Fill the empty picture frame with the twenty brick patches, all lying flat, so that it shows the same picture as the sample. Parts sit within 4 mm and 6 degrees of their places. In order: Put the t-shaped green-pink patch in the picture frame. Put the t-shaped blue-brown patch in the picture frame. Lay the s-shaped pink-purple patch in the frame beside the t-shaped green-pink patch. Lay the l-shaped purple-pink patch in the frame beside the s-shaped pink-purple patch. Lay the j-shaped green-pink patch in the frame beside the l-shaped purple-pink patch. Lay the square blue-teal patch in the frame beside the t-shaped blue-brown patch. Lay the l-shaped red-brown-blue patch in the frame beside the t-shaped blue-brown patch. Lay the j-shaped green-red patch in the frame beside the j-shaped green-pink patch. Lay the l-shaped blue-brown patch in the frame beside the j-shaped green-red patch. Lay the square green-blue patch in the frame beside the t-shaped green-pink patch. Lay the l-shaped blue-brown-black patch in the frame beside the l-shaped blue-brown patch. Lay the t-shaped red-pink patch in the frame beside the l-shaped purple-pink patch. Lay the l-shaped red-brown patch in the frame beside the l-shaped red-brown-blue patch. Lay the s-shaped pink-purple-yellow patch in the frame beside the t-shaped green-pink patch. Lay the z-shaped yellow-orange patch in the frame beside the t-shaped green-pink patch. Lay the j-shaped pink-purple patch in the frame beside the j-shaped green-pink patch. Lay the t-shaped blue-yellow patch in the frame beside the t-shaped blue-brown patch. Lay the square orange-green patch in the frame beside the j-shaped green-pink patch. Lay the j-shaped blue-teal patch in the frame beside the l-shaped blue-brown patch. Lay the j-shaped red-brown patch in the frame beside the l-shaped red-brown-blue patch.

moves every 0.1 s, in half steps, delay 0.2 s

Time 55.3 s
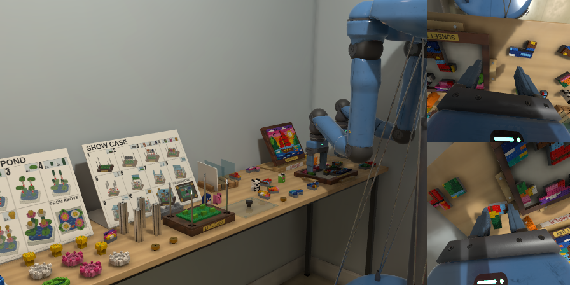C513 R652639800501600501416501446039e704602745 L608642736500600501420501440073e632603664

R443508419498400501500 L436500410499510502500
R442512417498400501500 L436502410498510501500
R442512417498400501500 L437504414498510501500
R442510417498398501500 L444508423499508502500
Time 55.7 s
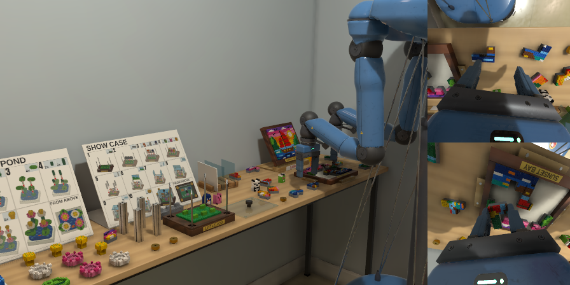C513 R639641782501600501477501403039e705602742 L594642716500600501416501446073e639602653

R444512423498404501500 L455516438499506502500
R451516433498416501500 L472530460
R462518449498436501500 L484534482498502501500
R478516469499464502500 L494526493
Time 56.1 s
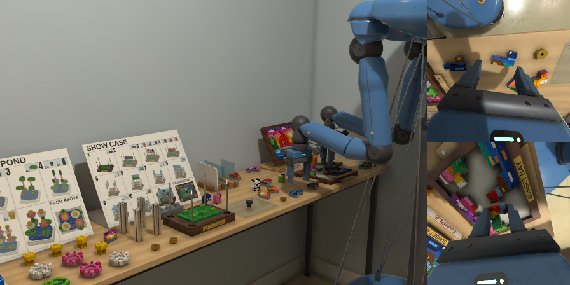C513 R625644762501600500556500417039e700602741 L583646700500600500413500451073e646601653

R490512488499486502500 L498516501
R499506498500496500500 L501508502501500502500
R500502500
R500500500500500500500
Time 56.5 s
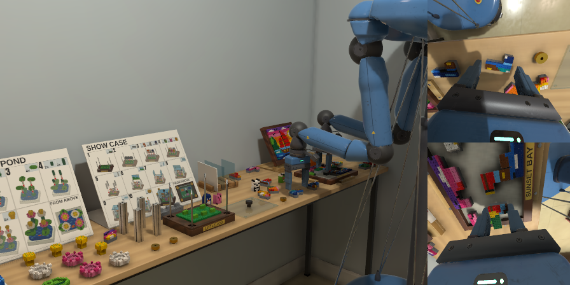C513 R622647758500600500570500428039e699602741 L582650700500600500412500452073e647601653

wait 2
R500500500
R498502499 L500502500
R498506499 L499504498
R498508499 L499508498
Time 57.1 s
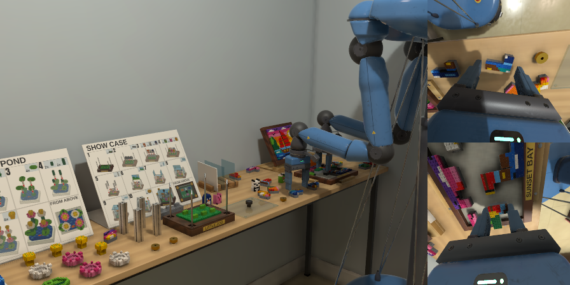C513 R622647758500600500570500428039e699602741 L582650700499600500412500452073e647601653

R498510501 L502510499
R500510500 L502510499
R500510500 L502510499
R500510500 L500508500
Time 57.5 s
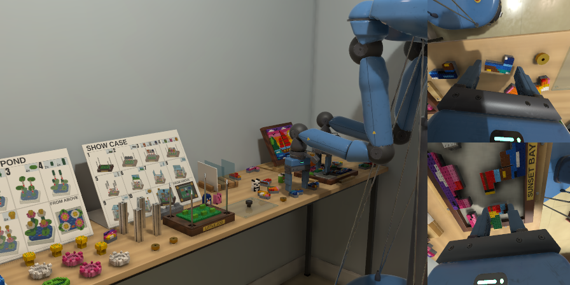C513 R622649758500600500570500428039e699602741 L582652699499600500412500452073e647601653

R500510500 L500506500
R500510500 L500504500
R500510500 L500504500
R500508500 L500504500
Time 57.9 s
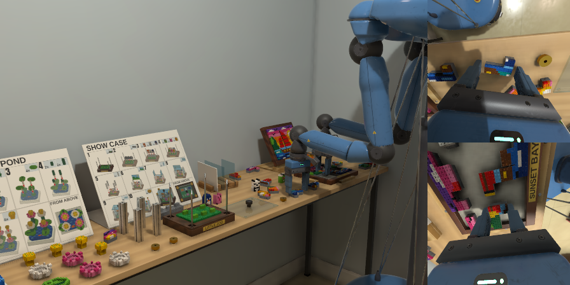C513 R622651758500600500570500428039e699602741 L582654699499600500412500452073e648600653

hold
hold
R500502500500500500514 L500500500500500500478
hold
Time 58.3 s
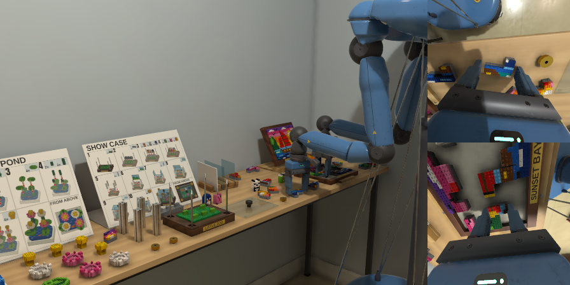C513 R622653758500600500570500428039e699602741 L582654699499600500412500452073e648600653

hold
hold
hold
hold
hold
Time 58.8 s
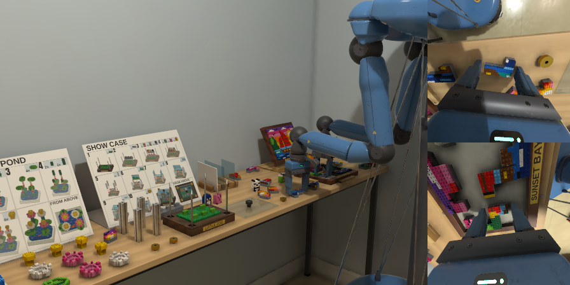C513 R622653758500600500570500428053e700602741 L582655699499600500412500452073e648601653

hold
R500498500
R500492500 L500494500
R500486500 L500484500
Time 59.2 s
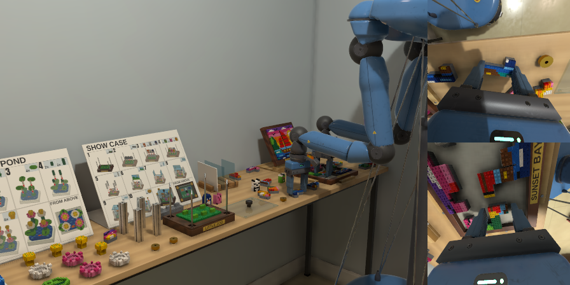C513 R622653758500600500570500428053e699602741 L582655699499600500412500452059e648600653

R510476507 L500466500500500500490
R526468519500502500500 L502448501
R554472541 L515442514500498500500
R581480557500504500500 L528446533500494500500
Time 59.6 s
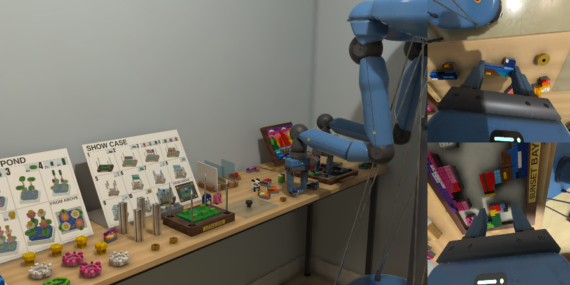C513 R623650759500600500570500428053e700602741 L582651699499600500412500452059e647601653

R595484568 L550462556499492498500
R601488575499504498500 L569482578499490498500
R603490576501504498500 L579496592501488498500
R603490576502504499500 L582502595501488498500
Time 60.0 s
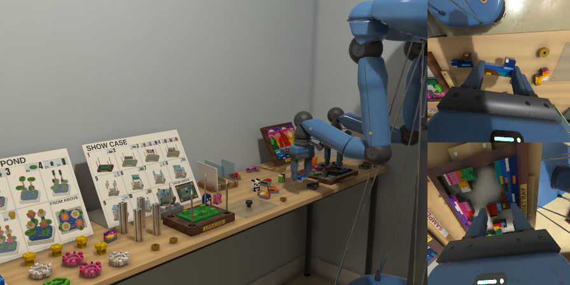C513 R641644772500600500568500427053e713602737 L591639709499600500415499447059e642601652

R603494576502504499500 L582502595501488498500
R603498576501506498500 L582500597502486499500
R600502573 L582506597502486499500
R592508567501504498500 L581514593501488498500
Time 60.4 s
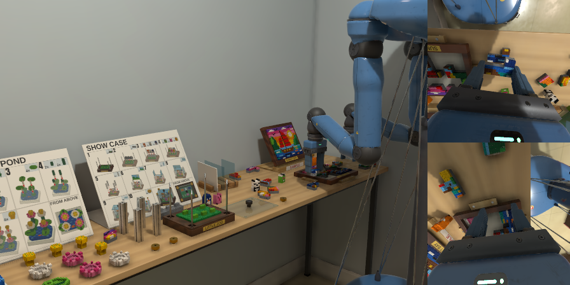C513 R661642787499600500566500425053e716602732 L607639727500600500419499441059e635602656

R567522551 L572522581501490498500
R541532532 L556530565501490498500
R519530515502500499500 L535530540
R505522503 L514522519
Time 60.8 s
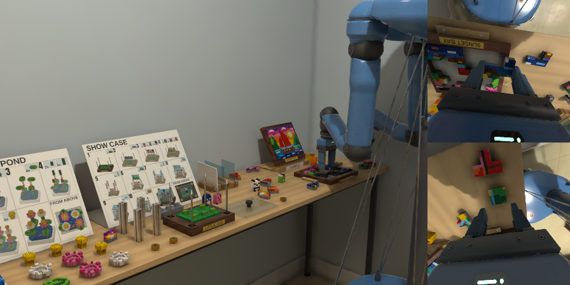C513 R681645801500600499563500423053e714602730 L624642747499600500425499433059e631602670

R500512500 L504512505
hold
R500500500
hold
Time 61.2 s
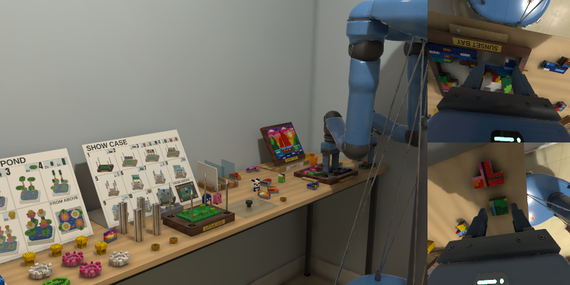C513 R683650803500600500563500423053e714602730 L629647753500600500427500431059e632602674

hold
hold
R500502500 L501502502
R500504500 L499506502500498500500
R500508500 L499508502
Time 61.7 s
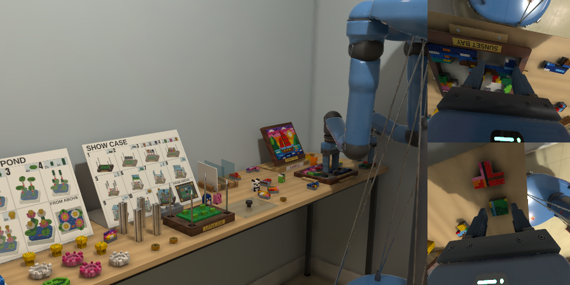C513 R683650803500600500563500423053e714602730 L629647753500600500427501431059e632602674

R501510498 L500510500
R501510498 L502510499
R502508499 L500510500
R500506500 L500510500
